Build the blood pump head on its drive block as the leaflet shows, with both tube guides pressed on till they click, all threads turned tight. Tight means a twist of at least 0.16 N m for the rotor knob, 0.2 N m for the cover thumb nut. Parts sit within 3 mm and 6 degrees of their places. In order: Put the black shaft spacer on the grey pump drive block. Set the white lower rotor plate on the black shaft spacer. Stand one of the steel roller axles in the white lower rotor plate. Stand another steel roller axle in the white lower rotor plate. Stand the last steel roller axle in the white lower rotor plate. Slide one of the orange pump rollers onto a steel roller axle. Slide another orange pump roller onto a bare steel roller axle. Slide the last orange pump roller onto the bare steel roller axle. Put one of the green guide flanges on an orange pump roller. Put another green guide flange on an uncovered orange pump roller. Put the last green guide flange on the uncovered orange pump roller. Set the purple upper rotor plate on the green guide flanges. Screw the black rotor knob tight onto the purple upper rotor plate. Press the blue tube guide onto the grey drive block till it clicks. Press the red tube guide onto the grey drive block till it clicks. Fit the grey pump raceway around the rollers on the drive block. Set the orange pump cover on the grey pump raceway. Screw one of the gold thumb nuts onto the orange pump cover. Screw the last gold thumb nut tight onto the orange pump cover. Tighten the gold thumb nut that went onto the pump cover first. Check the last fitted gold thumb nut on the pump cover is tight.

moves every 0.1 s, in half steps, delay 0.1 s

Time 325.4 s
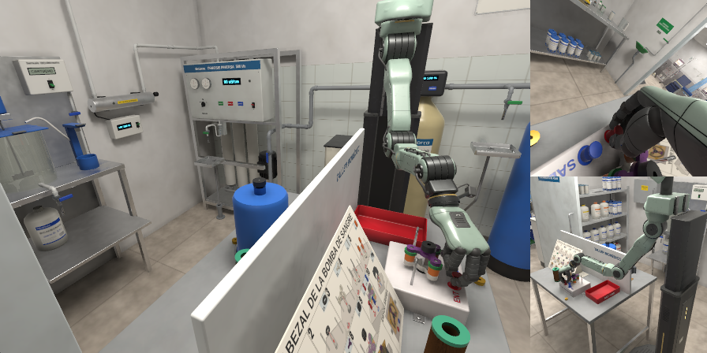C524 R608626370495599491502491400009t518540649i532567650m508568651r487552567e623580489

Rt500496500i500505500m500506500r500500501
Rt501492500i499511500m500511499r500498505
Rt501490500i499513500r500497508
Rt501495500i499507500r500497508
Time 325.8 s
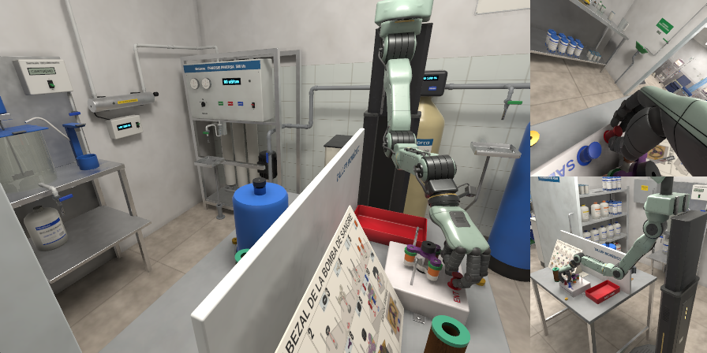C524 R608626370495599491502491400022t519534648i531575649m508576650r487550570e623580489

Rt501500500r500499506
Rt500503500r500500504
Rr500500503
hold
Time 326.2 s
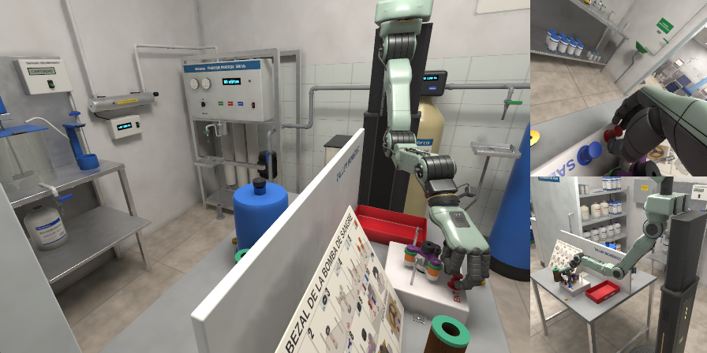C524 R608626370495599491502491400028t519533648i530579649m508579650r487549579e623580489

hold
R500478500t500495500i500505500m500505500
R498456500t500491500i500508500m500509500
R486438500502500500500i500508500
R472428501508502501500m500505500
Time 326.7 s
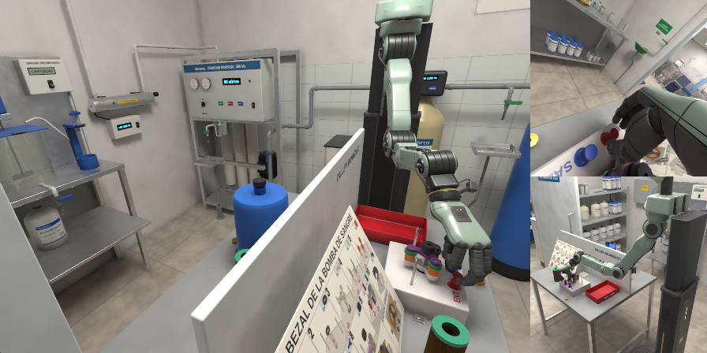C524 R608621370495599491502491400036t519529648i530584649m508584650r487548579e623579488

R454420501512504501500
R440420505514504500500
R433420510516502498500t500499501i500500501
R433420516516502498500
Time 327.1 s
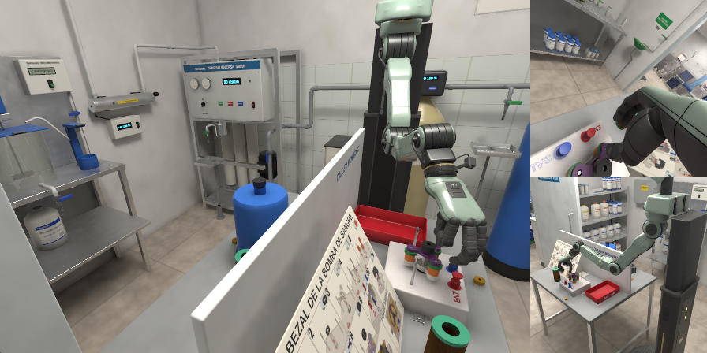C524 R598605371494600499500499400045t519524648i531588649m508589650r487548579e618573481

R434420520514504498500
R434422522514504498500
R435424526514502496500
R433426528511502495500
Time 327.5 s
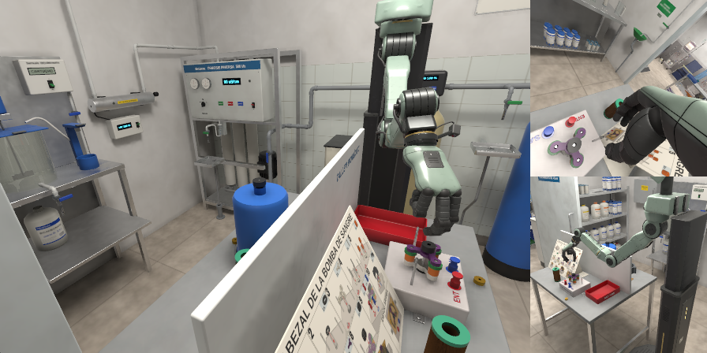C524 R584587376496599509497509400046t519524649i530588650m508589650r487548579e609563473

R429428532507502493500
R430430534505500493500
R428434537503500492500
R426438541503500492500
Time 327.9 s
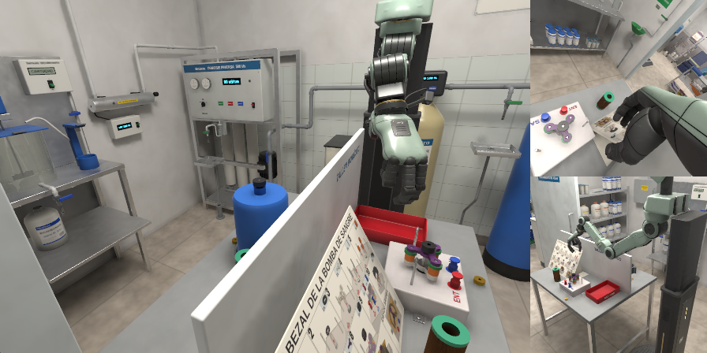C524 R568571383501599515497515401046t519524649i530588650m508589650r487548579e597554470

R423446545501500490500
R419452550497500490500
R418462558493500491500
R419474564493500489500
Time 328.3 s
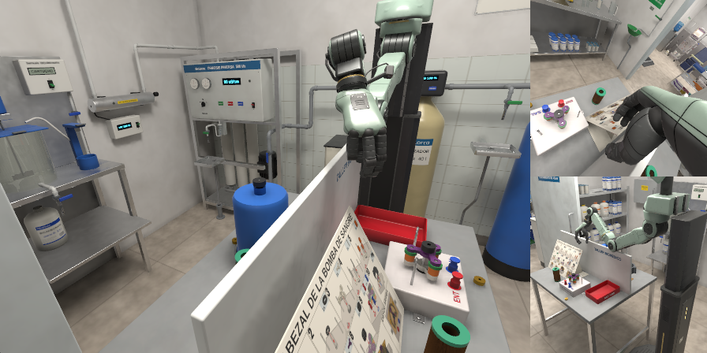C524 R551558393508599515498515401046t519524649i530588650m508589650r487548579e583546472

R422486570491500489500
R426498573491502491500
R433512578491504493500
R437522582489504493500
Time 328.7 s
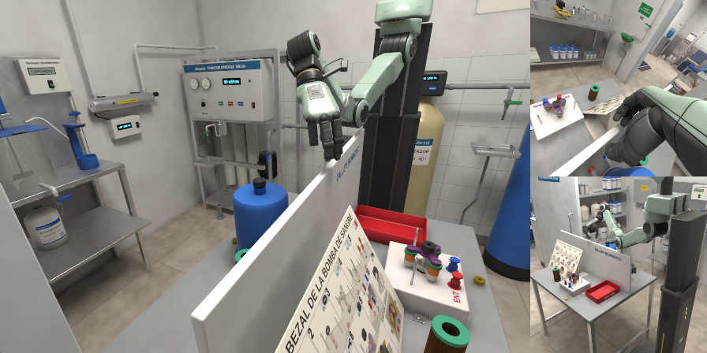C524 R534555408516598508499508400046t519524649i530588650m508589650r487548579e571546483

R445534583491504495500
R453544582492504497500
R463552581492504499500
R469558582494504501500
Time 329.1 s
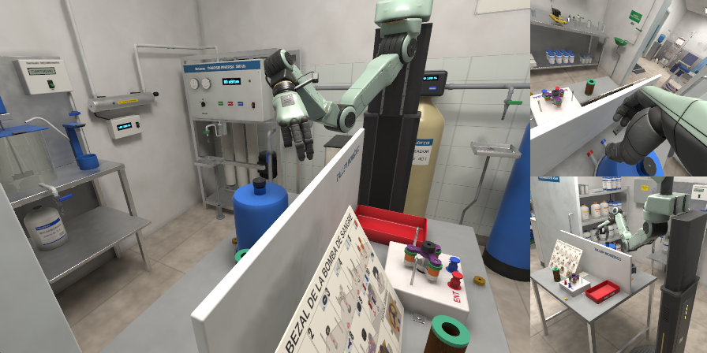C524 R522562426519598499496500400046t519524649i530588650m508589650r487548579e566554497

R475564579496506500500
R481566577496506502500
R483570577496506504500
R481570575498506504500
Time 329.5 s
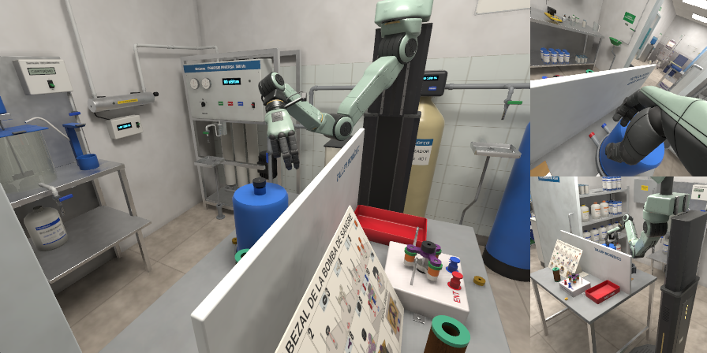C524 R516576444518598494492495400046t519524649i530588650m508589650r487548579e569565511

R478570573499506506500
R478570573497508506500
R478570573497508508500
R476570573497508508500
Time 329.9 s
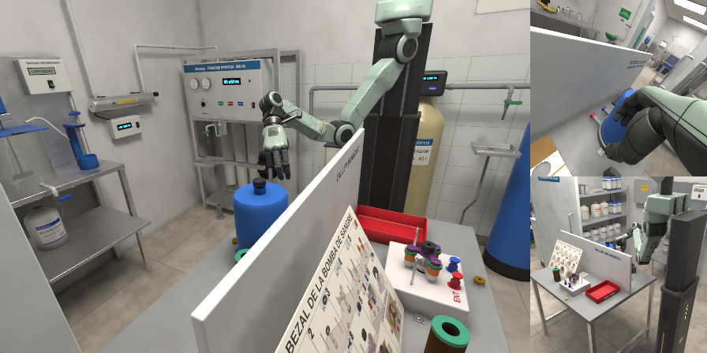C524 R511592460514599490486492401046t519524649i530588650m508589650r487548579e575575523

R476570571497508508500
R476570573497508510500
R478570573499510512500
R482568573499510510500
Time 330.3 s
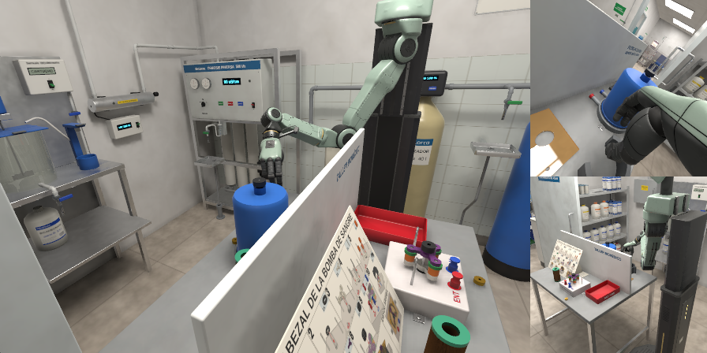C524 R505607477506599486481488403046t519524649i530588650m508589650r487548579e582581533

R485564564499508510500
R488558554501508508500
R494550535503506506500
R498542518
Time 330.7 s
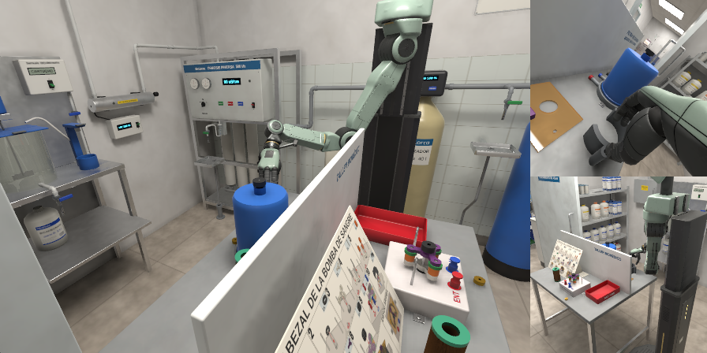C524 R501622491498599485475485404046t519524649i530588650m508589650r487548579e589586539

R501524508
hold
hold
R500498498
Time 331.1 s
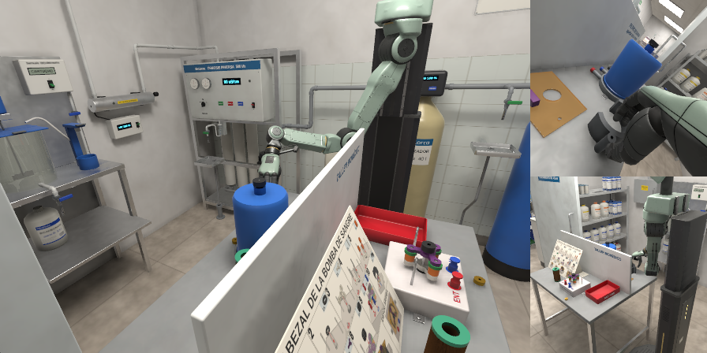C524 R501628494497599486474486404046t519524649i530588650m508589650r487548579e590586540

hold
hold
R500512500
R498524500
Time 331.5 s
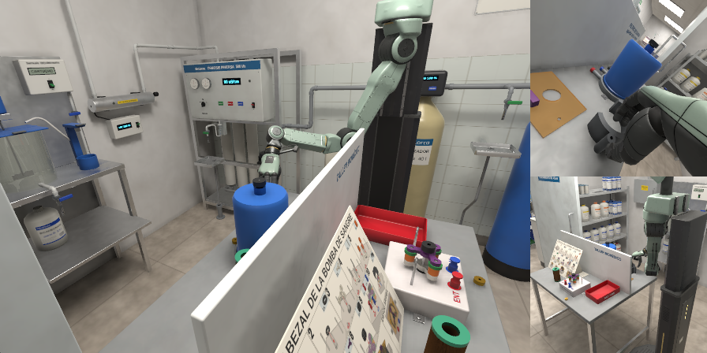C524 R501627494497599486474486404046t519524649i530588650m508589650r487548579e590586540

R498528498500502502500
R500526498
R502516500
hold
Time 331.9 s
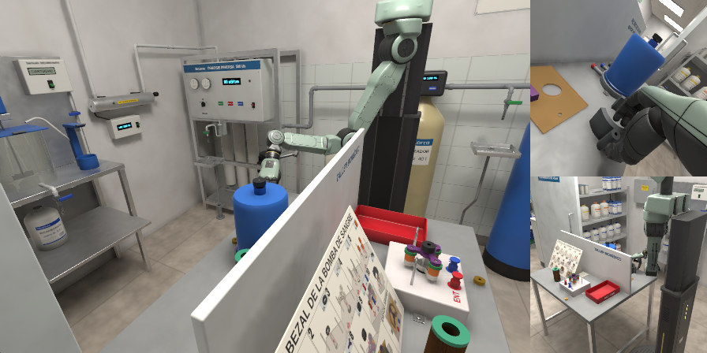C524 R500633493496599487474486405046t519524649i530588650m508589650r487548579e591587540

hold
Rt500503500i500497500m500499500
Rt500506500i500494500m500495500
Rt500506500i500494500
